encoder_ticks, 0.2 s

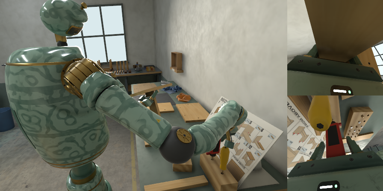R joints 35 52 -29 77 109 -89 -31, 506 -383 996, 24 43 -87, -87 49 0, 70. L joints 71 9 -129 77 28 -146 -147, 560 123 1091, 88 23 42, -6 92 -38, 76. Torso joints 461. Base. Camera -90 -726 1443, 53 78 -32, 81 -58 -7
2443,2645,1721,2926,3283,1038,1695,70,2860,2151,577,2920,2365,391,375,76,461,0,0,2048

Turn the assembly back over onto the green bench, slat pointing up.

2448,2700,1734,2964,3340,1003,1721,70,2828,2159,632,2911,2351,388,437,65,461,0,0,2048
